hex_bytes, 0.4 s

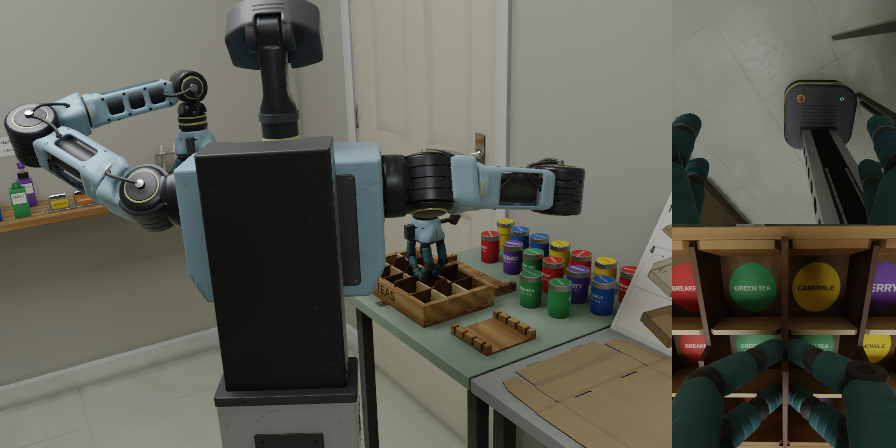R 167 585 1387, 0 100 2, 47 1 -89, 0, tips 19 -6 130, 19 8 130, -19 7 130, -19 -6 130. L -311 356 1364, 0 100 0, 100 0 -5, 112, tips 19 66 131, 19 -66 131, -19 -66 131, -19 66 131. Base. Camera 649, -2 31 95, 100 7 0

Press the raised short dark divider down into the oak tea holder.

8017FF8697F57DF7F3FFF8017BF82D80084C84380084D8438007A8840800800800800800800000800800800800800800800800800800800800800800800
